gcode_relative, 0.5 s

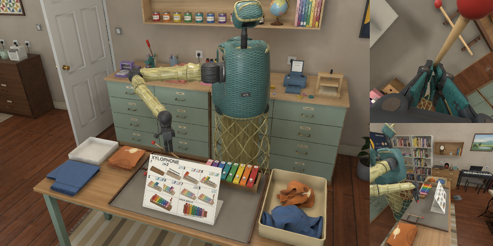R 385 -522 168, -2 3 -100, -97 -24 1, 7. Base. Camera 2045 -274 1266, -87 -7 -48, -6 100 -5

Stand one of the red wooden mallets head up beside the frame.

G91 G1 X17.6 Y76.8 Z9.4 A-18.0 B-4.6 C-23.9 S0.0
